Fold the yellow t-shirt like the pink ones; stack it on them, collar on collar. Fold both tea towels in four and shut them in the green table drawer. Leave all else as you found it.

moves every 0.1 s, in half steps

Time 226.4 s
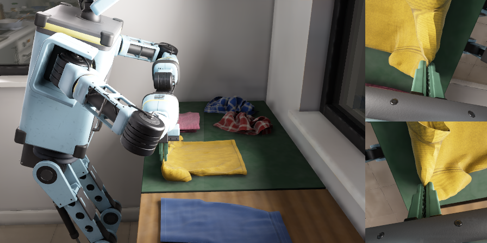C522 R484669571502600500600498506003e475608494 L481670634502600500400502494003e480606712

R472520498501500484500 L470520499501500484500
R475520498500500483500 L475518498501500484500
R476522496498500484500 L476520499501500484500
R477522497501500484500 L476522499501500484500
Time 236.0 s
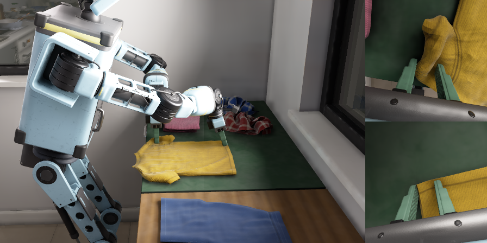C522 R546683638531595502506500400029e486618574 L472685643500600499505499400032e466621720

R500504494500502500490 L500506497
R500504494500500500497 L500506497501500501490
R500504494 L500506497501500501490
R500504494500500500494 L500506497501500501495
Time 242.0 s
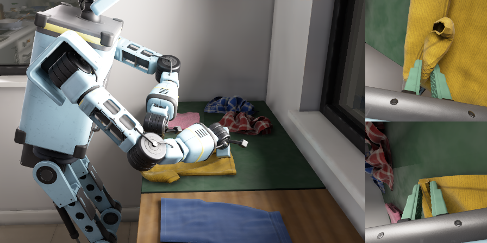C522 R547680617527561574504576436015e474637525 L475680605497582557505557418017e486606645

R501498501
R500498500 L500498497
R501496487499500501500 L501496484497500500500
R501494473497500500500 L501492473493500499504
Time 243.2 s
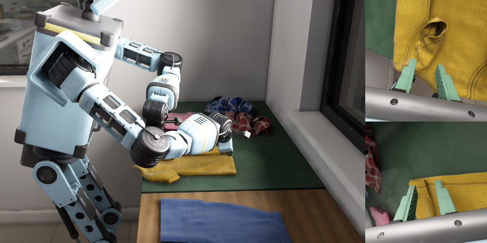C522 R548674604528576559505560420031e478628515 L475673595498593537505538407034e488603649

R501476479477500500500 L503476491484500499500
R501474482477500500503 L504476493484500499504
R500472483479500499500 L503476494484500499500
R500472486479500499503 L501474496486500500500
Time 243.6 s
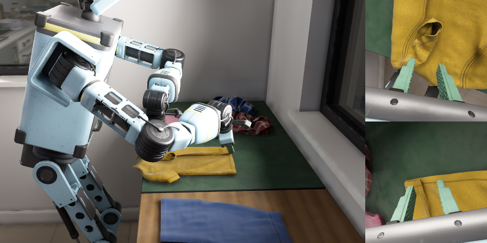C522 R548668599529584545505546411037e482623515 L476668594499597526505526404038e490600655

R501472487479500499500 L501474496486500500500
R501472490482498499500 L503478494487500499500
R500482494489500500500 L503486497493500499500
L500494500497500500503
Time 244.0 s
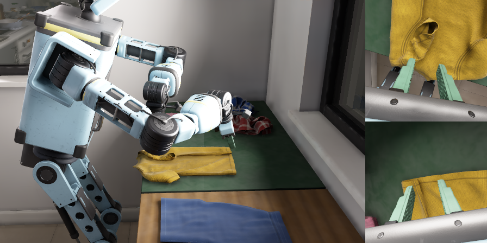C522 R548663597529589534505534406040e485618516 L476663593499598517506518402038e491599659

L500500500
hold
hold
hold
L502502510499514501497
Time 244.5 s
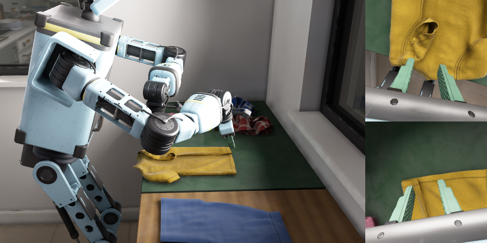C522 R548663597529589534505534406040e485618516 L477663593499599517506517402041e491599659

L505502521494530503495
L505502527494536503500e508488535
L505502527494536503500e506486534
L505502524494534503500
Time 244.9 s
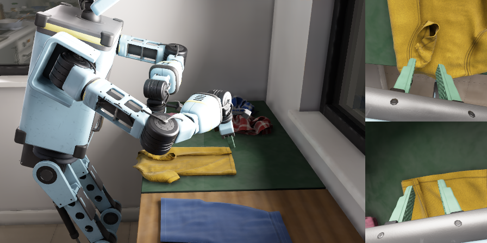C522 R548663597529589534505534406040e485619516 L477663598501599513481513403036e493597666

L505502521494534503496
L503504520494536503500
L505504521494534503500
L505504521494534503500
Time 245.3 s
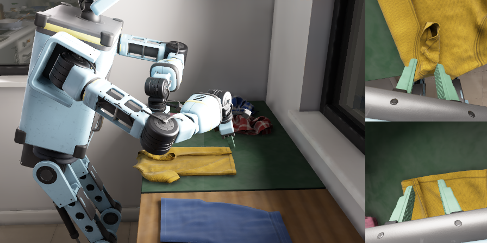C522 R548663597529589534505534406040e485619516 L478664602502600508456508410032e493596673

L503504520494534503496
L502504518494536503500
L502506518494536503500
L503506517493534504500
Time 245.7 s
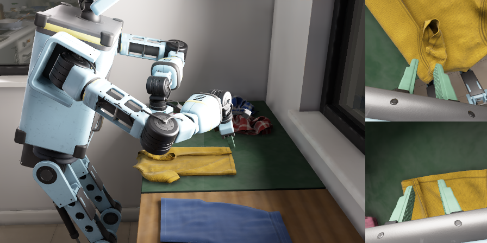C522 R548663597529589534505534406040e485619516 L479665606502600503434504425028e493596679

L503506517494534503500e499492527
L503506517496534501500e499490521
L502506516499534501497e499492518
L500510517499536501500e497496517
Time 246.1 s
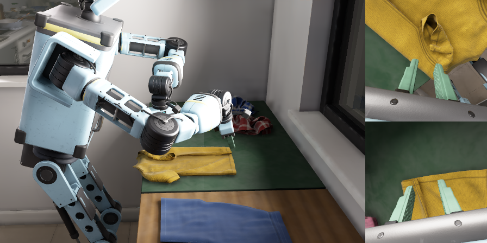C522 R548663597529589534505534406040e485619516 L480666610500600500417500444025e492594685

L500512517500536500500
L503514517500536500500
L504516515500534500500
L503520514500534500500
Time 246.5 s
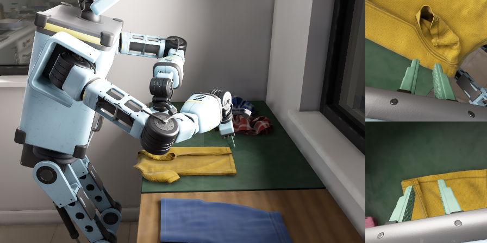C522 R548663597529589534505534406040e485619516 L480669614500600500405500469025e492594688

L502522513500534500500
L500528508500532500500
L501534504500528500500
L501542501500518500500
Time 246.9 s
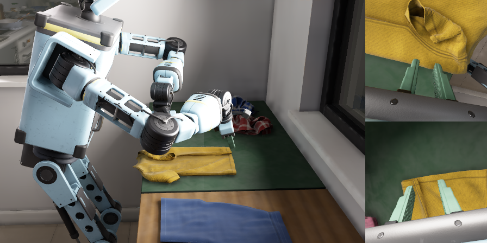C522 R548663597529589534505534406040e485619516 L480675615500600500400500492025e491596689

L501544499
L501530490e500514483
L500514480
L501504476
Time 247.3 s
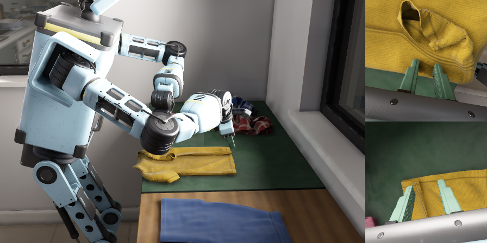C522 R548663597529589534505534406040e485618516 L480682613500600500400500495025e491600686

L501502476
L501500476
L501502476
L501502476
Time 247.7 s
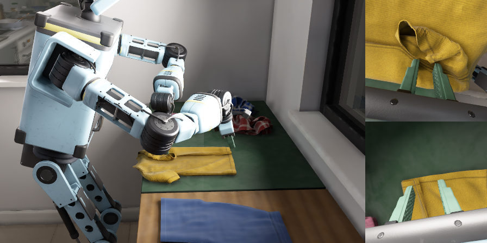C522 R548663597529589534505534406040e485618516 L481682609500600500400500495025e492601681

L503500477
L501500479
L503502477
L501500476
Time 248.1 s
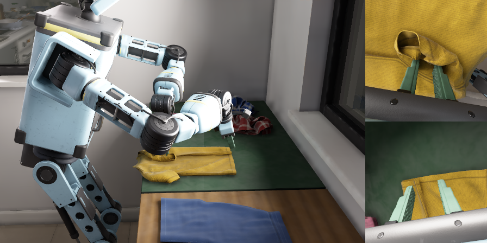C522 R548663597529589534505534406040e485619516 L481683603500600500400500495025e492602676

L501500476
hold
hold
hold
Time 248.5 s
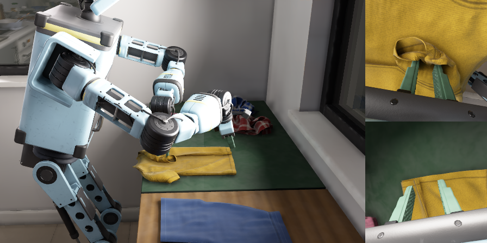C522 R548663597529589534505534406040e485619516 L481683600500600500400500495025e492603673

L500500500
hold
L501500493
L500502483
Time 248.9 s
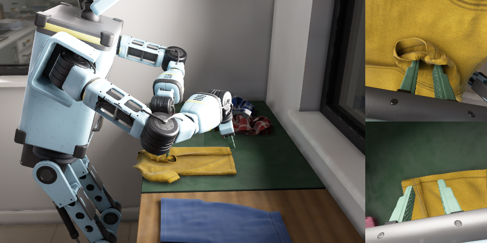C522 R548663597529589534505534406040e485619516 L481683599500600500400500495025e492603673

L500502475
L500502472
L501502473
L500502475e498498470
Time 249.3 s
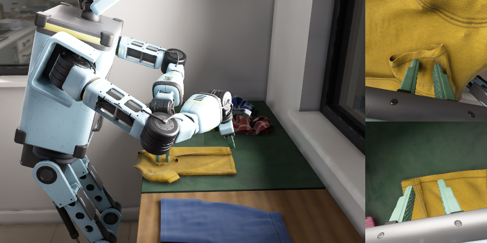C522 R548663597529589534505534406040e485619516 L481683593500600500400500495025e491604668

L500502480
L500500489
hold
hold
hold
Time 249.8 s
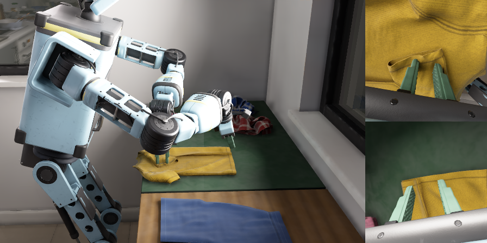C522 R548663597529589534505534406040e485618516 L481683591500600500400500495025e491603665

R503502489494500500500 L503478483500496500500
R503504477489498500500 L502458466500492500503
R502506472490498502500 L501456462500480500500
R501508473490500504500 L500466466500470500507
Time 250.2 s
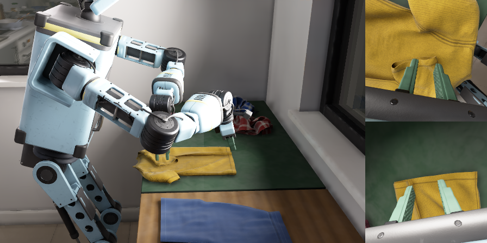C522 R548664592528592528505528404040e485617516 L481676585500600500401500484032e491601661

R501508476490500504500 L501472467500464500500
R498506479490498504500 L501476473500462500503
R498506476492498506500 L500478475500462500500
R500506477492498506500 L500482475500462500503
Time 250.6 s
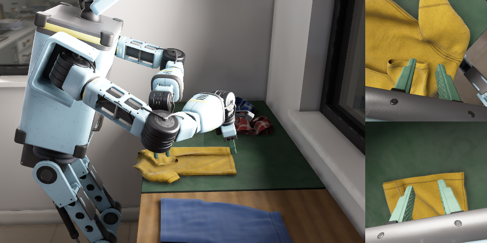C522 R548665587524594522505522403040e485616515 L481671579500600500410500457038e490600656

R500508477490498504500 L500486477500464500500e497494477
R498508479490498504500 L498490479500464500500
R500508480490500504500 L498492479500462500500
R498506482492500506500 L498496479499462501503
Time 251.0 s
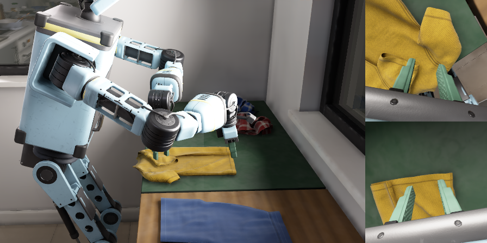C522 R548667583521597515505515401040e486615515 L481669574500600500425500434041e489600651

R500506483492500503500 L501498479496464501500
R500508483494500500500 L500500480496464501500
R500508483494500500500 L500502480496464501500
R498508482494500500500 L498502479493462502500
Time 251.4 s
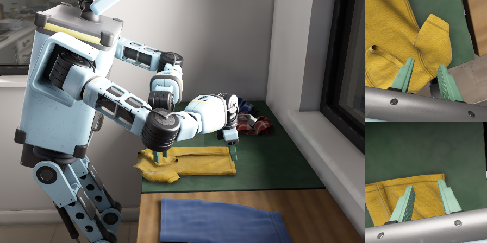C522 R548669579520597511505510401040e486615515 L481669570499600496446496416041e488602649

R500506483493500499500 L498502479493462502500
R498508484493500499500e500492494 L500502480494464503503
R497508486494500500500 L500504480493464502500
R497506486494500500500 L498506482493464502500
